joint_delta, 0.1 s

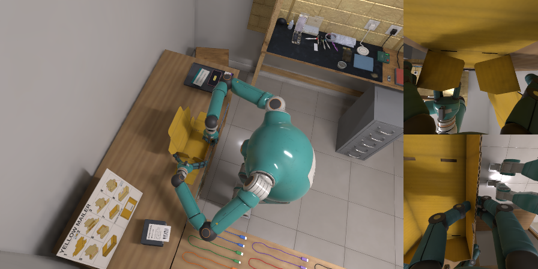R joints 101 45 -71 119 88 -91 -89, 376 -32 47, -5 1 -100, -100 -8 5, 0, tips 0 -7 144, 12 8 145, -12 6 146. L joints 49 61 -28 108 111 -58 -149, 457 100 38, 0 -85 -52, 100 0 0, 126, tips 0 101 127, 12 -101 130, -12 -101 130. Torso joints 402. Base. Camera 244 689 1510, 12 -45 -88, -94 -33 4

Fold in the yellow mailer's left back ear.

R495499496497496502496500t500525486i500472482m500476486 L509489485499486509510500t500501500i500500500m500500500
